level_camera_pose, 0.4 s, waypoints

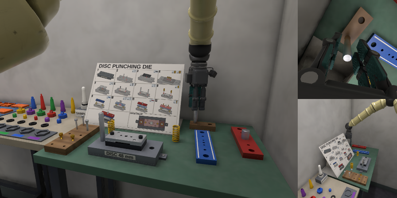R 198 210 739, 1 100 1, 5 1 -100, 34. Base. Camera 1114, 0 24 97, 100 0 0
R549552435501600501505501400034 B500500500

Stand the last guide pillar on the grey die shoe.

R549552435501600501505501400000
